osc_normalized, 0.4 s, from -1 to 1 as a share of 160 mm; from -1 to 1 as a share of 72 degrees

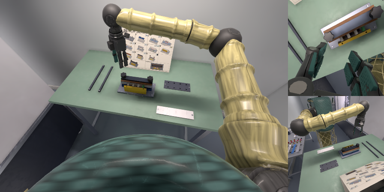R 694 100 259, 1 2 -100, -84 -54 -2, 52. Base. Head -3 54. Camera 124 -4 691, 59 -3 -81, -5 -100 0

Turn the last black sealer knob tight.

done
